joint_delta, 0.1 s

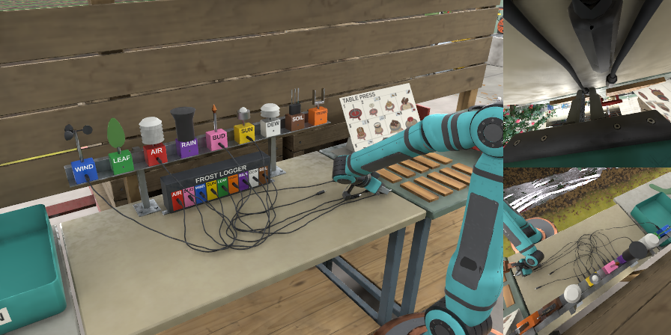R joints -1 -4 131 -56 77 126, 502 -171 16, -12 -81 -57, 99 -15 0, 10. Camera -346 925 768, 76 -47 -44, -54 -84 -4

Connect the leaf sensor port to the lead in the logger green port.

R495485492499504475490
